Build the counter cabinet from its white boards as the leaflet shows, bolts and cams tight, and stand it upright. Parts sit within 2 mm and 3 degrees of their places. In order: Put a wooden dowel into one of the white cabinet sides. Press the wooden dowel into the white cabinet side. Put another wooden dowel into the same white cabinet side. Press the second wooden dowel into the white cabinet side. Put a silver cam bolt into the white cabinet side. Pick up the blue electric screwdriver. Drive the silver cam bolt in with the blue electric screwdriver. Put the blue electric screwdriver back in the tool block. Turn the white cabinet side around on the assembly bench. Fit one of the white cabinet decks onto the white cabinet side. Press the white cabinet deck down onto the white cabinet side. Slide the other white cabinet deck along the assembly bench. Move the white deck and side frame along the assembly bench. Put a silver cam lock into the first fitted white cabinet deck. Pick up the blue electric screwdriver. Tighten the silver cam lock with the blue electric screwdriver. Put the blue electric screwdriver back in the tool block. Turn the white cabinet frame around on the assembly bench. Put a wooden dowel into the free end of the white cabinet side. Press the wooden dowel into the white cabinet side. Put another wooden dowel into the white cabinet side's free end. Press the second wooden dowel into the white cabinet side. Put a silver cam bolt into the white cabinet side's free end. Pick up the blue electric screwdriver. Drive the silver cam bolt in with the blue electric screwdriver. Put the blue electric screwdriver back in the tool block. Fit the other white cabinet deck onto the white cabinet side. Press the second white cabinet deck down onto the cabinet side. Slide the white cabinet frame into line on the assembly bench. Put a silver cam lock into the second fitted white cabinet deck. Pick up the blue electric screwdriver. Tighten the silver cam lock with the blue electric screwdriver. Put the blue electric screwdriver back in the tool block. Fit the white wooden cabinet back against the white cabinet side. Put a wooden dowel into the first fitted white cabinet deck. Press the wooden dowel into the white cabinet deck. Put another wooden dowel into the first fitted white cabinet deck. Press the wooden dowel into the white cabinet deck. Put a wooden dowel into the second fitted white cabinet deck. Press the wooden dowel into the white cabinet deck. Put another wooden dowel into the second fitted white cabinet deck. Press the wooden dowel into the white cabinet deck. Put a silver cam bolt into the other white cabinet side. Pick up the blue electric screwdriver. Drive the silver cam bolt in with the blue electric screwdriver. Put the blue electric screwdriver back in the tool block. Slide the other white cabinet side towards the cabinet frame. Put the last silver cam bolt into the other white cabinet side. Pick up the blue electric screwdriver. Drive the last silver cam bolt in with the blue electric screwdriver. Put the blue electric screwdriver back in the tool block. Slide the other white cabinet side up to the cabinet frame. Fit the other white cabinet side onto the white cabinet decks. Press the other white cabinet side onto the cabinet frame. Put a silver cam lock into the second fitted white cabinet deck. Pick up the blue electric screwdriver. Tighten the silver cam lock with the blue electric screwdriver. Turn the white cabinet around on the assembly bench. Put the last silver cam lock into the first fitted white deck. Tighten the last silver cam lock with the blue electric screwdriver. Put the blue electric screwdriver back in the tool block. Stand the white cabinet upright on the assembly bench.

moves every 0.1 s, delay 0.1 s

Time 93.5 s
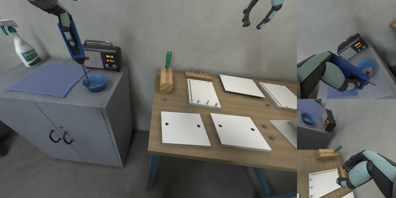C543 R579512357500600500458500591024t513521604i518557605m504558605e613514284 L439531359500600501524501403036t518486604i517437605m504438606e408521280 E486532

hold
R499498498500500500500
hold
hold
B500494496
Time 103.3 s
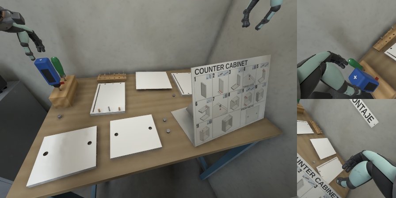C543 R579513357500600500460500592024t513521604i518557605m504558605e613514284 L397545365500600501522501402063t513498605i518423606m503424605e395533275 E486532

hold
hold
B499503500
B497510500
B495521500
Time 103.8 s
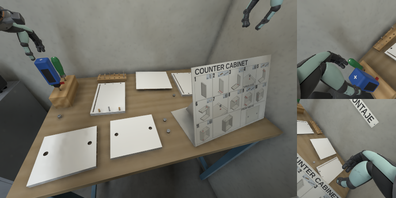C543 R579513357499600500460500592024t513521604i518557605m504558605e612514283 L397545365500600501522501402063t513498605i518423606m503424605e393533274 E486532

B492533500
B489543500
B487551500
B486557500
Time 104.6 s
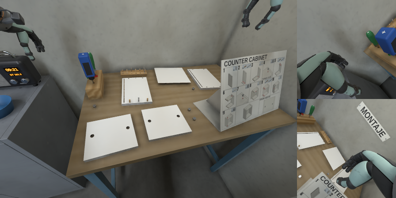C543 R579512357500600500460500592024t513521604i518557605m504558605e610514283 L397545365500600502522501402063t513498605i518423606m503424605e392533273 E486532

L500499499 B486554500
B488548501
B490539500
B493528500
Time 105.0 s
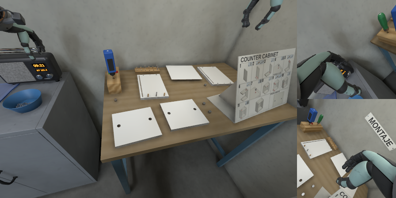C543 R579512357500600500460500592024t513521604i518557605m504558605e613515284 L398546365500600502522502402063t513498605i518423606m503424605e395533275 E486532

B496517500
B498507500
hold
hold
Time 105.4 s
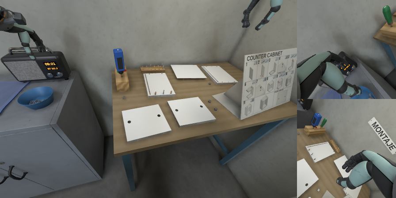C543 R579512357500600500460500592024t513521604i518557605m504558605e614515285 L398546366500600502522501402063t513498605i518423606m503424605e396533276 E486532

hold
hold
hold
hold
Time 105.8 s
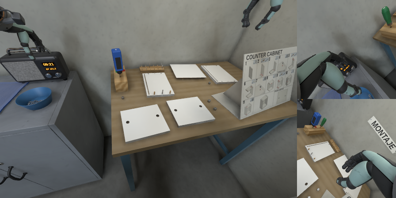C543 R579513357500600500460500592024t513521604i518557605m504558605e613514284 L397545365500600502522502402063t513498605i518423606m503424605e395533275 E486532

hold
hold
hold
R496501498500494499500t500502500i500498500m500498500
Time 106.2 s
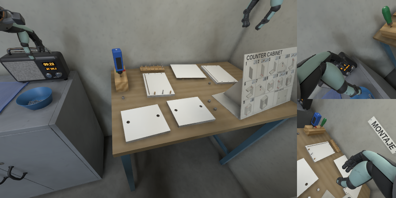C543 R579513357500600500460500592024t513521604i518557605m504558605e613514284 L397545365500600502522501402063t513498605i518423606m503424605e395533275 E486532

R490506497500487499500t501508499i500495499
R482521496499480498500t500501500i500499500
R476536495499476498500t500508498i500494498m500498499
R473545495499475498500t499498500i500501500m499500500
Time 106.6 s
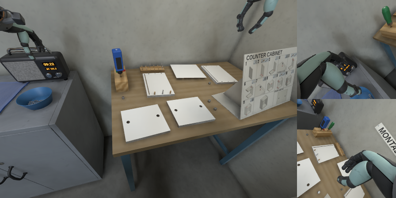C543 R574520356503600499440502580018t513525604i518554605m504556605e614518285 L397545365500600502522502402063t513498605i518423606m503424605e395533275 E486532

R471548494499476498500
R471548494499478498500t500496501i500503501m500500501
R472549494499479498500
R472549494498479499500
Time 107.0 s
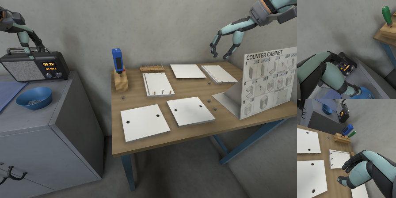C543 R561541354507600499416506555019t513524604i518555605m503556605e616523287 L397545365500600502522502402063t513498605i518423606m503424605e395533275 E486532

R473549494498480499500
R473549494499480498500e491511517
R473549494499480498500e490513518
R474549495499480499500e487515521
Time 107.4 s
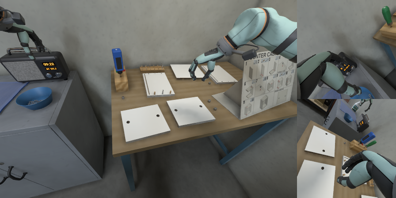C543 R550563352510600500404509526020t513523604i518555605m504555605e613528293 L397545365500600502522501402063t513498605i518423606m503424605e395533275 E486532

R475549495499480499500
R476550495500479498500
R478549495500479498500
R484540496499481498500
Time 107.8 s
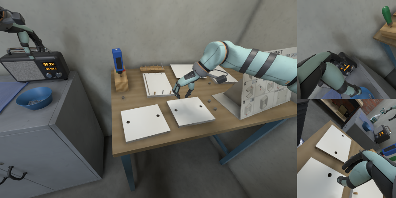C543 R539586351512599502401512495020t513523604i518555605m504555605e606537302 L397545365500600502522502402063t513498605i518423606m503424605e395533275 E486532

R489529497500485499500
R495514497500492499500
hold
hold
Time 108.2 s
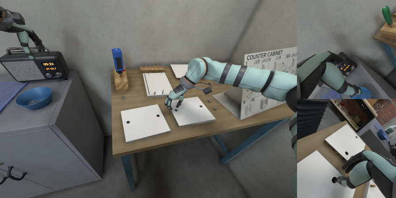C543 R535597350514599503404514477020t513523604i518555605m504555605e603540305 L398545365500600502522501402063t513498605i518423606m503424605e395533274 E486532

R500498499
hold
hold
hold
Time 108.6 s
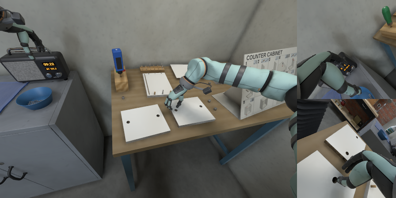C543 R535597350514599503404514477020t513523604i518555605m504555605e603541306 L397545365500600502522502402063t513498605i518423606m503424605e395533275 E486532

R500498500
hold
R500499499
hold
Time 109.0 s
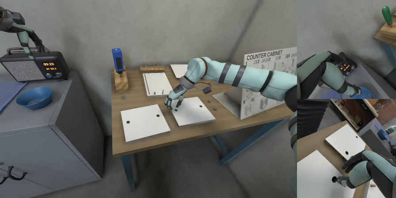C543 R535597350514599503404514477020t513523604i518555605m504555605e602541306 L397545365500600502522502402063t513498605i518423606m503424605e395533275 E486532

hold
R500504498
R500510497
R500511497
R500509498
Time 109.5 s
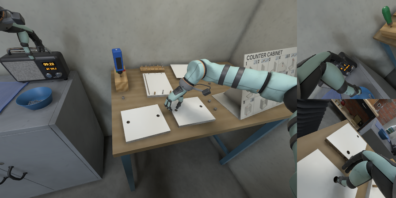C543 R535600350514599503404514477020t513523604i518555605m504555605e603542306 L397545365500600502522502402063t513498605i518423606m503424605e395533275 E486532

R500508499
R500507499
R500504499
hold
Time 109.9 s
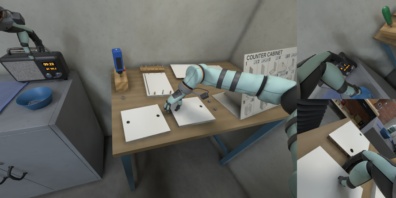C543 R535604350514599503404514477019t513524604i518555605m504555605e602544306 L398545365500600502522502402063t513498605i518423606m503424605e395533275 E486532

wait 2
Rt500504500i500496500m500495500
hold
Rt500504500i500496500m500495500
Rt499500500i500499500m500499499
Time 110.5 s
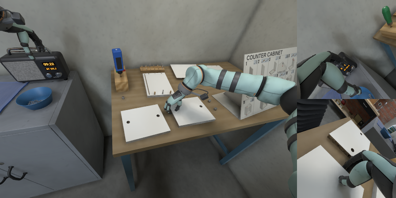C543 R535605350514599503404514477014t513526604i518553605m504552606e602544306 L397545365500600502522501402063t513498605i518423606m503424605e395533275 E486532

Rt501510497i500494498m500496498
Rt502521492i499488495m500493496
Rt504529487i499483493m500490496
Rt503527488m500490496
Ri499484493
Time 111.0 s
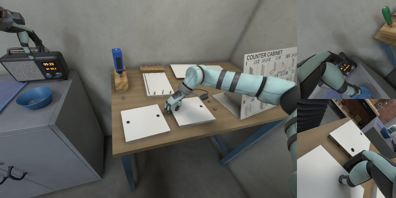C543 R535605350514599503404514477010t513528604i518550604m503551605e602544306 L398545365500600502522501402063t513498605i518423606m503424605e395533275 E486532

hold
Rt503527487
hold
R500494499500500502500
R500488499499500506500
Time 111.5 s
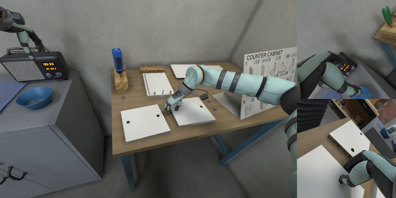C543 R535604350512599503403512477010t513528604i516550604m503551605e603544306 L397545365500600502522501402063t513498605i518423606m503424605e395533274 E486532

R502481499498500510500
R502474499497500514500
R503471499496500517500
R503471500496500518500
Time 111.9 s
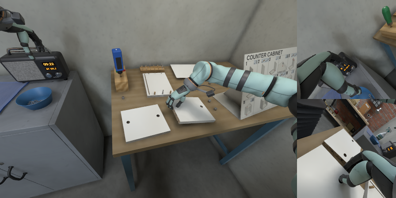C543 R535595350491600498403491477010t513528604i516550604m503551605e607544302 L398545365500600502522502402063t513498605i518423606m503424605e395533275 E486532

R503472500496500518500
R502473500496500518500
R502473499495500518500
R502474499495500518500
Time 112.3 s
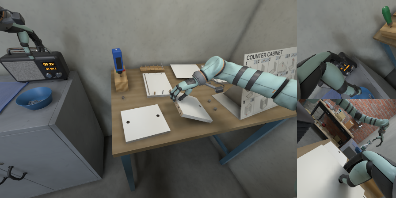C543 R536583350464593492410463478010t513528604i516550604m503550605e610546299 L397545365500600502522501402063t513498605i518423606m503424605e395533275 E486532

R502476499496500518500
R502478499496500518500
R501480499495500518500
R501482499495500518500
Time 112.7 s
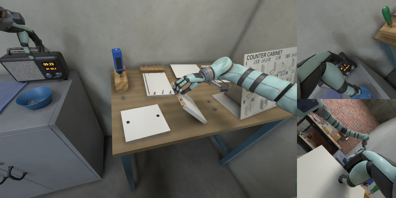C543 R536573350439578486424438482010t513528604i516550604m503550605e612550298 L397545365500600502522502402063t513498605i518423606m503424605e395533275 E486532

R501483498496500518500
R500485498496500518500
R500487498496500518500
R500488499496500518500
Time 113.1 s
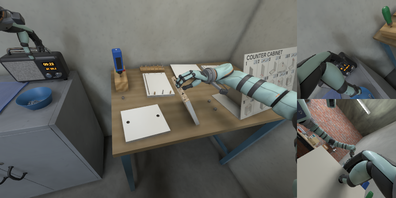C543 R536567350420557481444418487010t513528604i516550604m503550605e612556297 L397545365500600502522501402063t513498605i518423606m503424605e395533275 E486532

R500483498496500516500
R499474498497500513500
R499470498498500508500t502527487
R499473498
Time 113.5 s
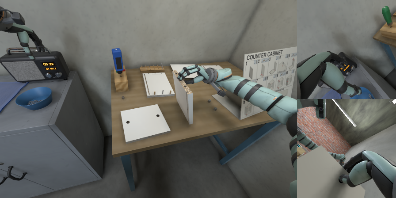C543 R535557350411539479462408491010t513528604i516550604m503550605e612558297 L397545365500600502522501402063t513498605i518423606m503424605e395533274 E486532

R499480498
R500490498500500500500
hold
hold
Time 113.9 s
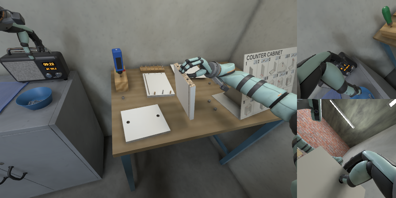C543 R536552350410539479462408491010t512528604i516550604m503550605e612556297 L397545365500600502522501402063t513498605i518423606m503424605e395533275 E486532

hold
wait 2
R499497497
hold
hold
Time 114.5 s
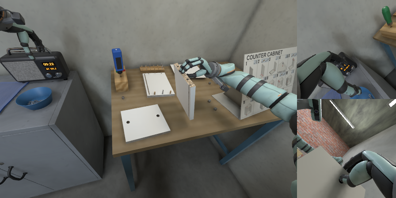C543 R535552350410539479462408491010t512528604i516550604m503550605e612556297 L397545365500600502522501402063t513498605i518423606m503424605e395533275 E486532

hold
R499498498 B498502500
B491510500
B481520501
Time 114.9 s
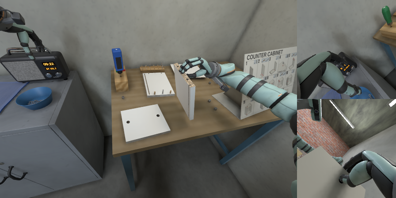C543 R535553349410538479463408492010t512528604i516550604m503550605e611556295 L397546365500600501522501402063t513498605i518423606m503424605e394533273 E486532

B472529501
B465536501
B460541501
B458543502
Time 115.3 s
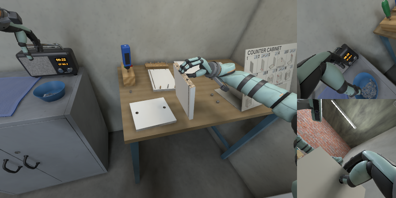C543 R535552349410539479462408491010t512528604i516550604m503550605e613556297 L397545364500600502522502402063t513498605i518423606m503423605e394533274 E486532

B459543502
B462539501
B467534501
B474526501
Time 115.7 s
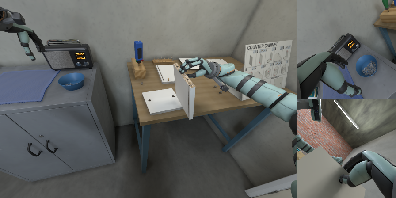C543 R535552350410539479462408491010t512528604i516550604m503550605e613557298 L398546366500600502522502402063t513498605i518423606m503423605e396533276 E486532

B484517500
B494507500
hold
hold
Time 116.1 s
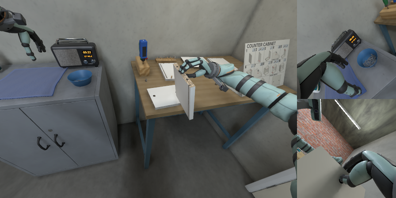C543 R535553350410539479462408491010t512528604i516550604m503550605e612557299 L398546366500600502522501402063t513498605i518423606m503423605e396533276 E486532

hold
hold
hold
hold
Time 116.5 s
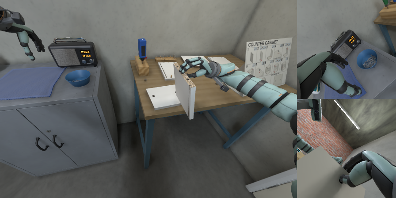C543 R535552349410539479462408491010t512528604i516550604m503550605e612556297 L397545365500600502522502402063t513498605i518423606m503423605e395533275 E486532

hold
hold
hold
R501494500501505500500
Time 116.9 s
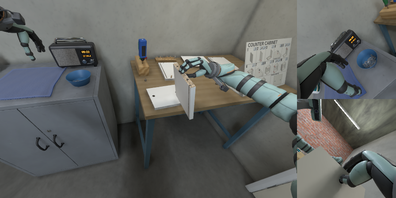C543 R535553350410539479462408491010t512528604i516550604m503550605e612556297 L397546365500600501522501402063t513498605i518423606m503423605e395533274 E486532

R502491504501511501500
R505490512502516503500
R507489521503519503500
R509491528503521503500
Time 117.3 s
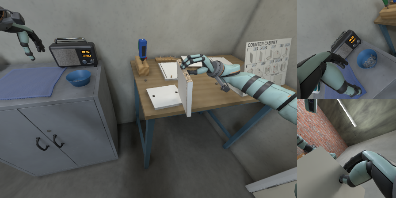C543 R537549357407536500464407497010t512528604i516550604m503550605e616555294 L397545365500600502522502402063t513498605i518423606m503423605e395533275 E486532

R509492532503522503500
R510492534502522504500
R510493535502523504500
R510494536503523503500
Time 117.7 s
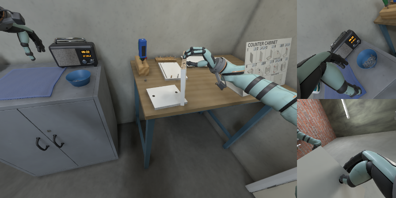C543 R542547373410530532469405505010t512528604i516550604m503550605e616557293 L397545365500600502522501402063t513498605i518423606m503423605e395533275 E486532

R509494537503522503500
R509495538503522503500
R509496538503523503500
R509496538503523504500
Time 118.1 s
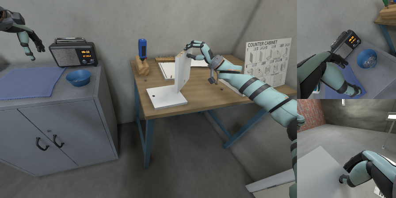C543 R546545391424525560476403509010t512528604i516550604m503550605e612564296 L397545365500600502522501402063t513498605i518423606m503423605e395533275 E486532

R509497538503523504500
R508497537503522504500
R508498536503522503500
R507499534503523503500
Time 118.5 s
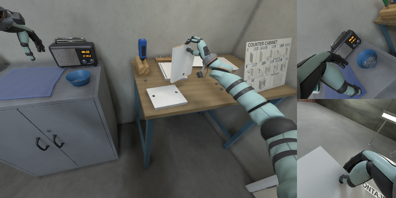C543 R551545409446518583485402512010t512528604i516550604m503550605e601574302 L397545365500600502522502402063t513498605i518423606m503423605e395533274 E486532

R506501532503523504500
R504503528503522504500
R503506522502520503500
R501506513502516502500i501485495m501492497
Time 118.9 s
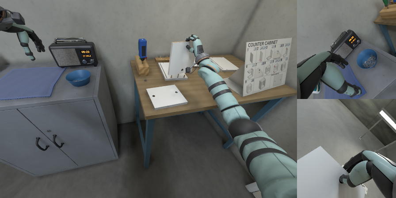C543 R555547422474512596494401511010t512528604i516550604m503550605e581584308 L398546365500600501522501402063t513498605i518423606m503423605e395533274 E486532

R499506506501511502500
R498503501
R499499498500502500500
Rt503527487i498487494m500490496
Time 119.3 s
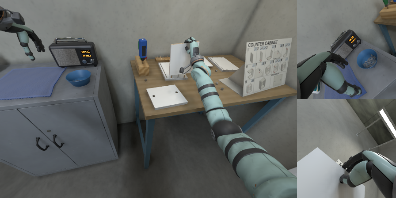C543 R556550424483512598497401511010t511528604i519550605m503551606e573587309 L398545365500600502522501402063t513498605i518423606m503423605e395533274 E486532

hold
hold
hold
hold
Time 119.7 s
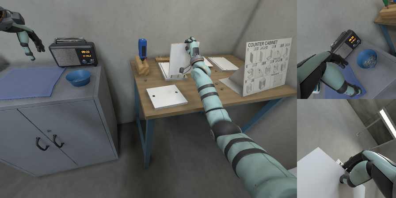C543 R556550424484512598497401511010t511528604i518550605m503551606e573587309 L398545365500600502522501402063t513498605i518423606m503423605e395533274 E486532

R500496498
Rt504527487i499486494
hold
hold
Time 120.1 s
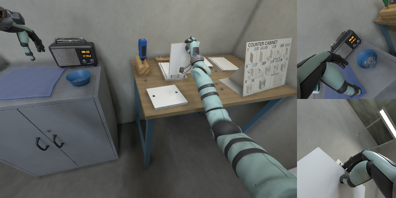C543 R556549424484512598497401511010t511528604i519550605m503551606e573587309 L398545365500600502522501402063t513498605i518423606m503423605e395533274 E486532

R499499498502500503500
R499501497503499505500
R499502497503499506500
R499501498503499506500t505527487m501490495
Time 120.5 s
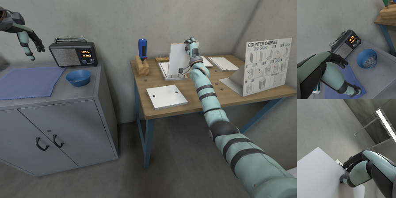C543 R556551424482507598503400508010t511528604i519550605m503551606e571588309 L398545365500600502522501402063t513498605i518423606m503423605e395533274 E486532

R499499498
R500498498501500501500
R500497497501500500500
hold
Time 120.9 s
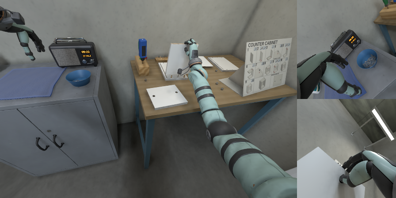C543 R555551424481505598506400506010t512528604i519550605m503551605e570588309 L398545365500600502522501402063t513498605i518423606m503423605e395533274 E486532

R500497498
hold
hold
R500497498
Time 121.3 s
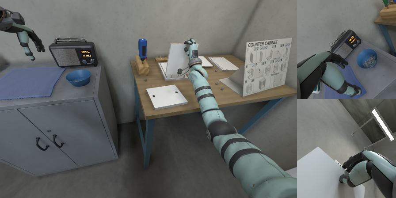C543 R555551424481505598505400506010t512528604i519550605m503551605e570588309 L398545365500600502522501402063t513498605i518423606m503423605e395533274 E486532

R501496499t505528487
hold
hold
hold
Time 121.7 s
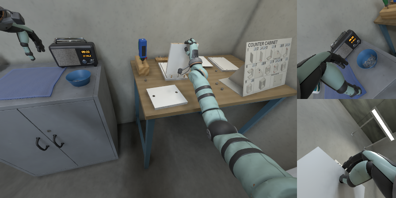C543 R556551425481505598505400506010t512528604i519550605m503551605e570588309 L398545365500600502522501402063t513498605i518423606m503423605e395533274 E486532

R500498497499500499500
hold
Rt506528487i497485494
hold
